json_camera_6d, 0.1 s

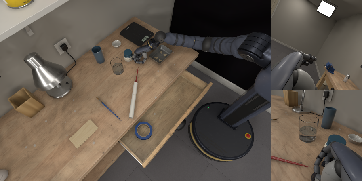R 18 -180 1074, -13 81 57, -97 -23 10, 0, tips 18 39 107, 20 51 108, 7 43 74, -10 40 66, -21 39 60. L 406 332 424, -91 -12 40, 37 -66 66, 96, tips 15 12 123, 21 -106 124, 4 -106 125, -13 -107 122, -28 -104 102. Camera 1029, -7 -47 -88
{"right": {"position": [0.018, -0.180, 1.074], "rotation": [-0.215, 0.543, -0.812, -0.967, -0.232, 0.101], "gripper": 0.000, "thumb": [0.018, 0.039, 0.107], "index": [0.020, 0.051, 0.108], "middle": [0.007, 0.043, 0.074], "ring": [-0.010, 0.040, 0.066], "little": [-0.021, 0.039, 0.060]}, "left": {"position": [0.406, 0.332, 0.424], "rotation": [-0.185, -0.746, -0.640, 0.373, -0.655, 0.657], "gripper": 0.096, "thumb": [0.015, 0.012, 0.123], "index": [0.021, -0.106, 0.124], "middle": [0.004, -0.106, 0.125], "ring": [-0.013, -0.107, 0.122], "little": [-0.028, -0.104, 0.102]}}

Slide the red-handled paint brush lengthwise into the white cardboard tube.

{"right": {"position": [0.017, -0.179, 1.075], "rotation": [-0.215, 0.543, -0.812, -0.968, -0.231, 0.102], "gripper": 0.000, "thumb": [0.018, 0.040, 0.106], "index": [0.020, 0.049, 0.107], "middle": [0.007, 0.044, 0.074], "ring": [-0.010, 0.040, 0.065], "little": [-0.021, 0.039, 0.060]}, "left": {"position": [0.406, 0.332, 0.424], "rotation": [-0.184, -0.746, -0.640, 0.373, -0.655, 0.657], "gripper": 0.096, "thumb": [0.015, 0.012, 0.123], "index": [0.021, -0.106, 0.124], "middle": [0.004, -0.106, 0.125], "ring": [-0.013, -0.107, 0.122], "little": [-0.028, -0.104, 0.102]}}
